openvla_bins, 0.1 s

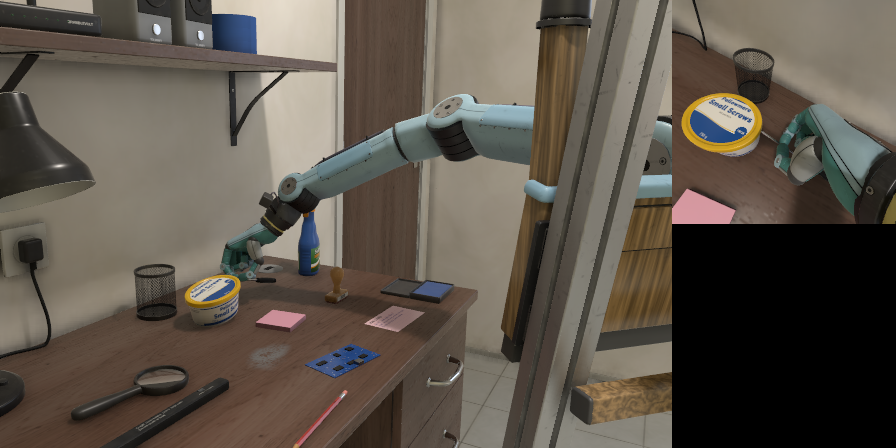R -213 128 1289, -10 98 -15, -94 -5 33, 0, tips 19 39 106, 19 51 108, 7 45 63, -10 43 56, -22 42 51. Camera 450, 1 -98 -21

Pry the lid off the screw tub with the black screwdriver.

126 125 124 126 122 132 0 128 128 128 128 128 128 128 128 128 128 128 128 128 128 128
